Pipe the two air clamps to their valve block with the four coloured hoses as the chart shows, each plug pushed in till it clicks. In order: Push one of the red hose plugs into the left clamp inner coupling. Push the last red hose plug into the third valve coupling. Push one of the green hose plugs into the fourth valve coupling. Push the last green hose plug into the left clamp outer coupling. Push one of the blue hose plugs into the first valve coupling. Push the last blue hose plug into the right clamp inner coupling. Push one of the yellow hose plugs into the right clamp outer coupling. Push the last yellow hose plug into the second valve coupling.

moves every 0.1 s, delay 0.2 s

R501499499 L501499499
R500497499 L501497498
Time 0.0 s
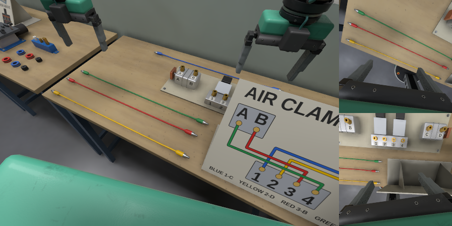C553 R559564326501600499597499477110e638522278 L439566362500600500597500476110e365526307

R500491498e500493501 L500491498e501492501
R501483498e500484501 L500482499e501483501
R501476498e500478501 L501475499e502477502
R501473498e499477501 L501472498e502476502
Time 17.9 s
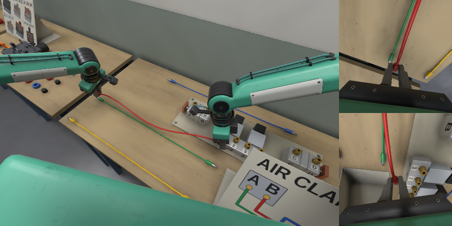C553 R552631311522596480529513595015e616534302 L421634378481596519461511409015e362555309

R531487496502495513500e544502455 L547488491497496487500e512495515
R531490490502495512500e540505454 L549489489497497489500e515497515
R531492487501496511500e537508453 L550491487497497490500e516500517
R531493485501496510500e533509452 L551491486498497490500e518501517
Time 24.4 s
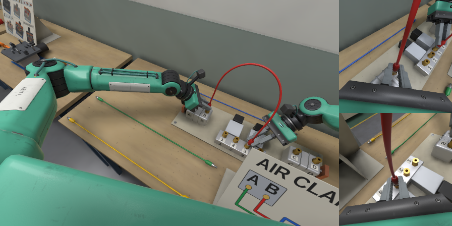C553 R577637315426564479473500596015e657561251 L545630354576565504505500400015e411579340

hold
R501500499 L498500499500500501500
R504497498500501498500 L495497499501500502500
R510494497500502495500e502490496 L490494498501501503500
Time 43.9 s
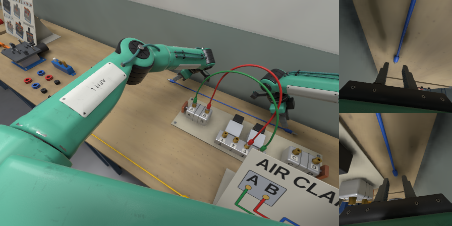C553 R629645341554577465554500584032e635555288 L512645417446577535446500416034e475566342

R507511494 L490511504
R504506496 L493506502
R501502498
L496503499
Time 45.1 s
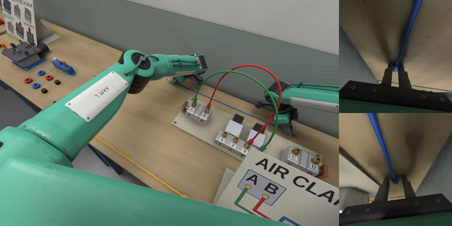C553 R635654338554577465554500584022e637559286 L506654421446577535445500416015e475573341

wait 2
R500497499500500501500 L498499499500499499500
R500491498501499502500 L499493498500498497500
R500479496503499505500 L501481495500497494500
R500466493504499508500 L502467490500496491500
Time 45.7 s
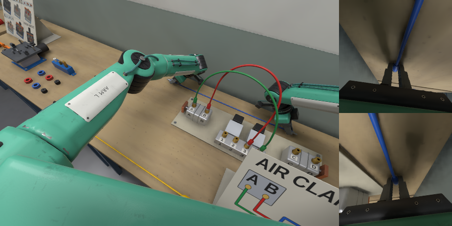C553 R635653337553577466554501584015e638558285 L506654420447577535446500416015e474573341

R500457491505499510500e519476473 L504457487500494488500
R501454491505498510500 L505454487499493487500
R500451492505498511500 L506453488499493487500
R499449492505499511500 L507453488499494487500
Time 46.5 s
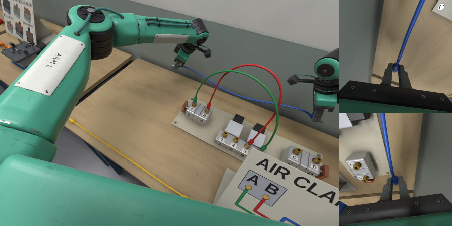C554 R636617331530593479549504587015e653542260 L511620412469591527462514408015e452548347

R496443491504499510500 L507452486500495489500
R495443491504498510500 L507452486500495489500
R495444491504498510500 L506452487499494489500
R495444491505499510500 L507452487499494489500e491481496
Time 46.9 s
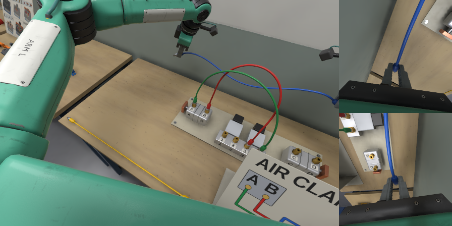C553 R634594328516598487547505588015e656536248 L515600407482595525472519406015e444538347

R496448490505499510500 L507456484499495490500e490481495
R497455489504499510500 L509461478500495490500e488485495
R499467487504498510500 L510470470500495490500e486490496
R500479486504498509500 L512479462499496490500e486493497
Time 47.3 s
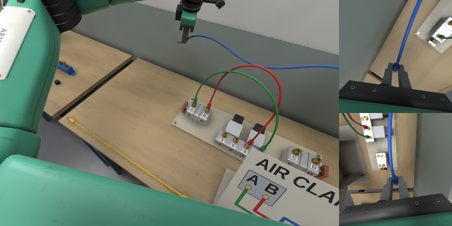C553 R633571324501600494544505590015e658533240 L518581400494597523483521404015e438529345

R502489484504499508500 L514486456499496490500e486495497
R502495483503499508500 L515490452499495490500e488495497
R503497483503499508500 L515492450499495490500
R503497483504499507500 L515493449499496490500
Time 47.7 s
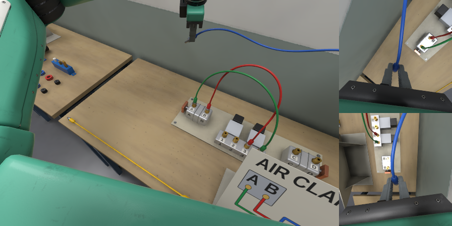C553 R634563319488599500542505591015e660535232 L524572384507597522493523403015e431524343

R502498483504499507500 L515493450499496490500
R502498483503499508500 L515493450499495490500e498495498
R503497483503499508500 L516493449499495491500e501493498
R503497483504499508500 L516493449499496491500e504493498
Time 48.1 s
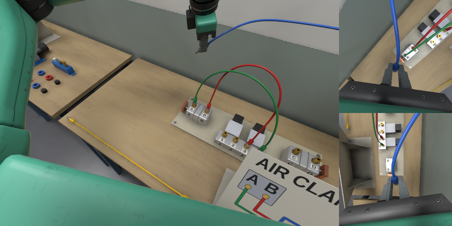C553 R635563312477597505540505592015e661540223 L531569363519595523504522403015e426523342

R503498483504498508500 L516494450499496490500
R502500484504498508500 L515495452499496490500
R499507486503499508500 L513503457499496490500
R496517490503499508500 L511514465500495490500
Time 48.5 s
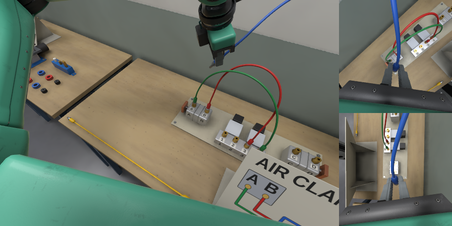C553 R637562305465593509537505593015e662545214 L538567342531592523514520403015e427519342

R492528495504499508500 L510528475500495490500e506513506
R488539500504499508500 L509540484499495489500e505522508
R485545503504499508500 L508547490499495489500e504530510
R485548503504499509500 L507550492500495489500e505537511
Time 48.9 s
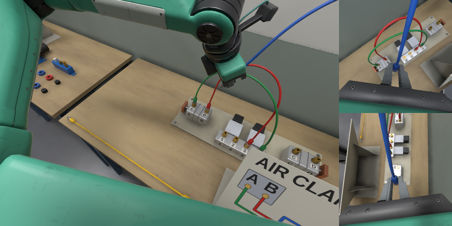C553 R635572302454588514535504594015e661550206 L543575329542587526523517404015e430521343

R486547502504499509500 L508549492500495489500e507541510
R486548502504499508500 L508549491500495489500e507547509
R485548503505499508500 L507550491500495489500e506552507
R485547503505499508500 L507549491500495489500e506555505
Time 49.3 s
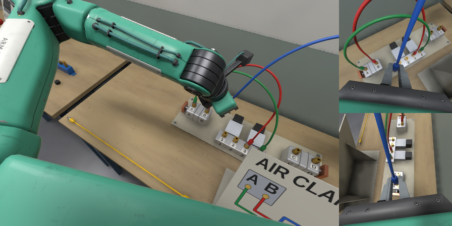C553 R630593303442580517533504594015e660554201 L547596326553580529533512406015e432536347

R485543503504499508500e501500503 L509545494500495490500e506554501
R485537504503499507500 L512539500500496490500e505549498
R484529504503499506500 L515530507500496491500
R483520505503499506500 L517521512500496493500
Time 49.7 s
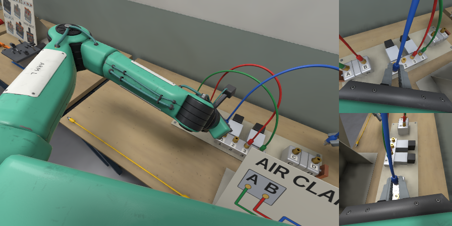C553 R623613305433571521531502595015e660556201 L551617323562571533542505409015e435558349

R486512504502500505500 L516512512500497495500
R490507502502500503500 L512507509500499496500
R494503501 L507503505
R496500500 L501501502
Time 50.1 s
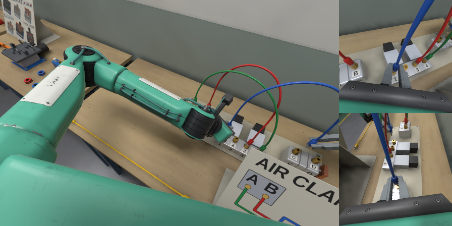C553 R618621307427565522530501595015e661556205 L558625327567566535546501411015e438572347

L499499500
hold
L499499499500499500500
hold
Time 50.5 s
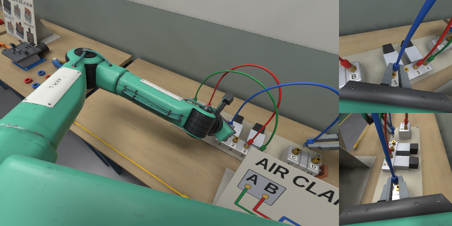C553 R617622307427564523530500595015e661556206 L560626329568565535546500411015e438574347

hold
R499505499 L497504498
R499512499 L497510497
R499513499 L497511497
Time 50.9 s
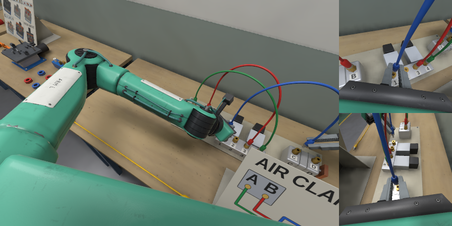C553 R617622307427564523530500595015e661556206 L560626329567565536547500412015e438574347

R499510499 L498510498
R499509499 L499509499e501505499
R499509499 L499509499e501505499
R499509499 L499509499e500505499
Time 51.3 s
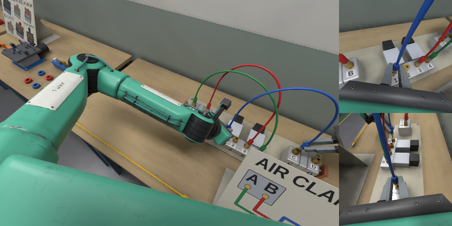C553 R617628307427564523530500595015e661556208 L559631328567565536547500412015e438578346

R499509499 L498510499e500505499
R499512499 L499512499
R499512499 L499512499
R499513499 L499514499
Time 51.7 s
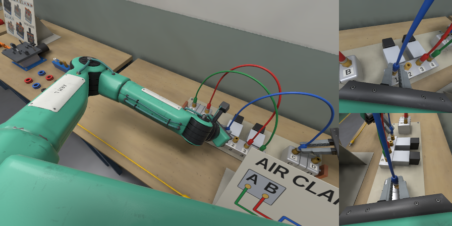C553 R617631308426564523530499595015e662556210 L560634328568564536547500412015e438580346

R499512500 L499515500
hold
hold
R499508499 L499508499
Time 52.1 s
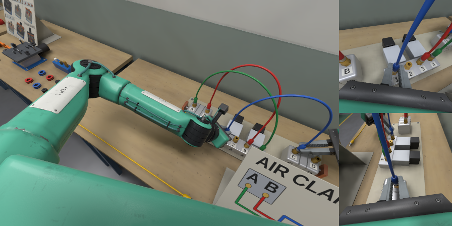C553 R618632309426563524530499595015e663557212 L560636329569562537547500412015e439583346

R499504499 L499504499
R499501499 L499501499
R499498499 L499498499
hold
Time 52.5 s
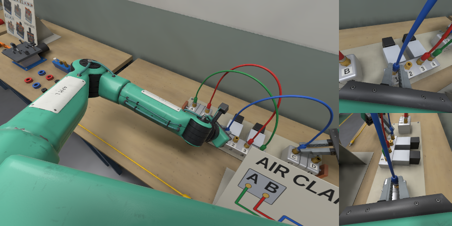C553 R617632308426563523530500595015e662556211 L560635328568563536547500412015e438582346

hold
hold
hold
hold
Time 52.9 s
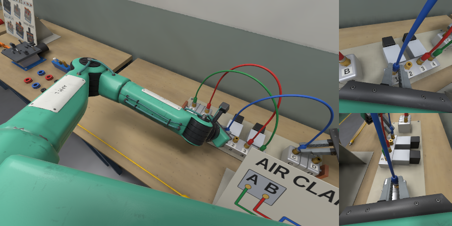C553 R617632307426564523530500595015e662556210 L559635328567565536547500412015e438581345

hold
hold
hold
hold
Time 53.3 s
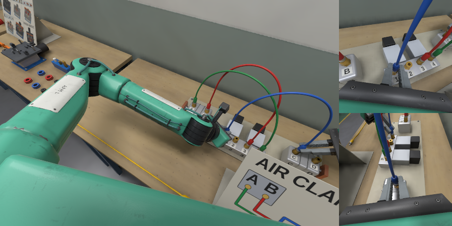C553 R617632307427564523530500595015e662556210 L559635328567565536547500412015e438581345

R499498499500500500510 L499498499500500499510
hold
hold
hold
R500499499500500499500 L497499499501501501500
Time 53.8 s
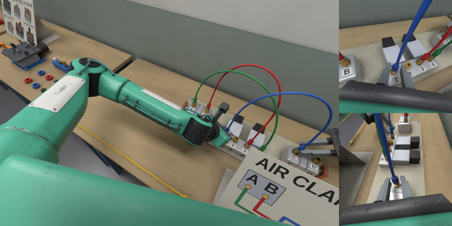C553 R617631307427564523530500595025e662556210 L559635328568564535547499412025e438581345

R503496499500500498500 L493496497501501502500
R508492498499500497500 L488493493500502504500
R514488496498501496500 L481489488500503507500e497477505
R519485495497501494500 L476485486500505509500e496467506
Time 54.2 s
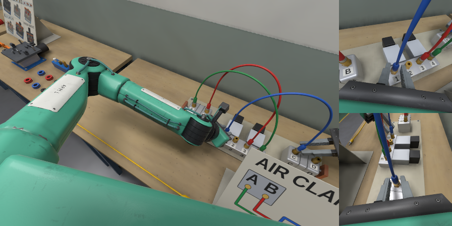C553 R618631307427565523530500595025e662556209 L558635328567565536546501411025e437580345

R519481494496501493500 L471484486500506511500
R515479494496501492500 L466486488500506512500
R507478493496501491500 L460490495501506513500
R498477492496501491500 L455494501501506514503e475464500
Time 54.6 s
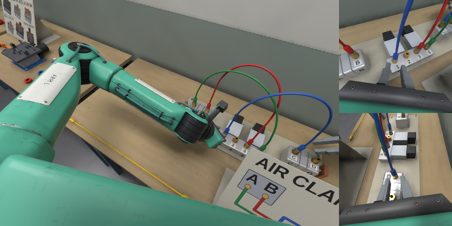C553 R625625306433571521531502595025e661556205 L549629323561573531539506408025e434568348

R491476491496501490500e499500496 L451498506500507514500e471463497
R487475491495502490500 L450499508500507514500
R486474491495502490500 L449499509500507515500
R487475490495501491503 L449500509500507515500
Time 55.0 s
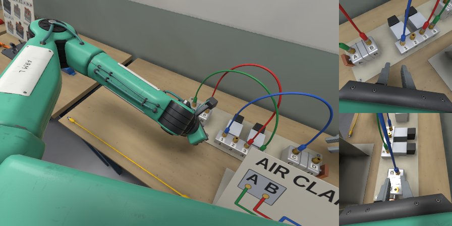C553 R626616303444581517533503594025e660556201 L531626323549583527529514405028e424553348

R488476490495501491500 L449501509500507514500e469472488
R487475491496501490500 L448501509500507514500
R487475491496501490500 L448500509501507515500
R487476490495502491500 L448501509501507515503
